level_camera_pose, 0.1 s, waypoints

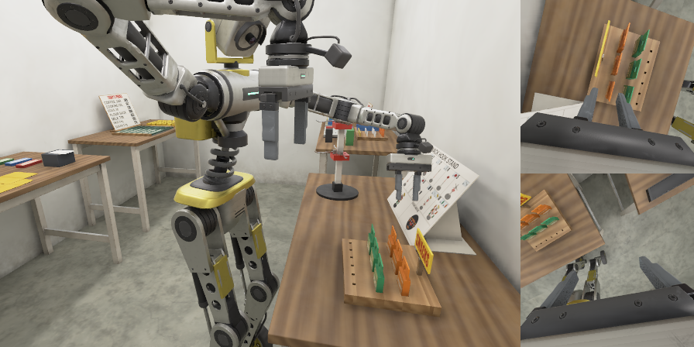R 43 111 500, 0 100 0, -46 0 -89, 110. L 420 343 825, -7 94 -34, -98 0 19, 34. Base. Camera 1277, 0 31 95, 100 1 0
R511528375500600500454500411110 L605586456493594466402500519034 B500500500

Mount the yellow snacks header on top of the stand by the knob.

L606589450494594465401499517034
